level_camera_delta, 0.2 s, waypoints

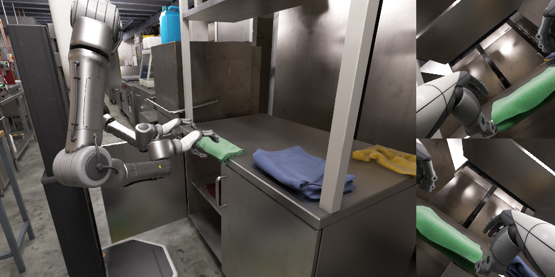R -6 366 951, 69 61 39, 53 -79 30, 63, tips 12 11 134, 25 90 135, 6 91 135, -11 92 131. L -103 367 1146, 71 62 35, -55 79 -28, 64, tips 12 -11 134, 25 -91 136, 7 -91 135, -11 -91 132. Base. Camera 1280, -1 32 95, 100 2 0

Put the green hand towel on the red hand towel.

R504523499500500500516t499492500i500508500m500508501r500508500 L504523497500500500516t499508500i500492500m500492501r500492500 B500500500
